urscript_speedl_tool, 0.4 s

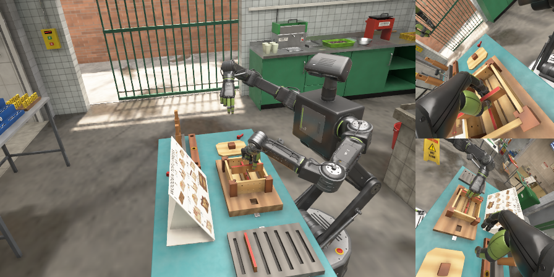R 90 596 1351, 0 100 0, -13 0 -99, 46, tips 15 16 124, 24 77 125, 6 77 125, -10 40 66, -21 39 59. L 169 768 1070, -2 100 -1, 10 -1 -99, 5, tips 15 -36 124, 24 -56 126, 7 -56 125, -10 -42 56, -22 -42 51. Base. Camera 903, -3 49 87, 100 6 0

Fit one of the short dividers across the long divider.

speedl(in_tool([0.000, 0.000, 0.000, 0.00, 0.00, 0.00]), a=5) # right
rq_move(132) # right
set_thumb([0.000, 0.000, 0.000]) # right
set_index([0.000, 0.000, 0.000]) # right
set_middle([0.000, 0.000, 0.000]) # right
set_ring([0.000, 0.000, 0.000]) # right
set_little([0.000, 0.000, 0.000]) # right
speedl(in_tool([0.001, 0.001, 0.013, 0.00, 0.00, 0.00]), a=5) # left
rq_move(255) # left
set_thumb([0.000, 0.000, 0.000]) # left
set_index([0.000, 0.000, 0.000]) # left
set_middle([0.000, 0.000, 0.000]) # left
set_ring([0.000, 0.000, 0.000]) # left
set_little([0.000, 0.000, 0.000]) # left
set_base([0.000, 0.000, 0.000])
